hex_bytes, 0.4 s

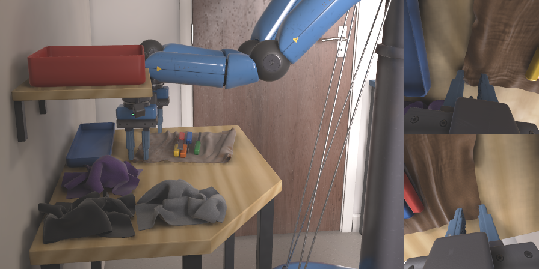R -144 381 1452, 1 100 -1, -100 1 1, 26. L -159 382 1206, 1 100 0, 100 -1 0, 26. Base. Camera 402, 0 27 96, 100 0 0

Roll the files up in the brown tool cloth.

7FF7E98617EC7E37F9D8180581D8637F8808811D6C800800800
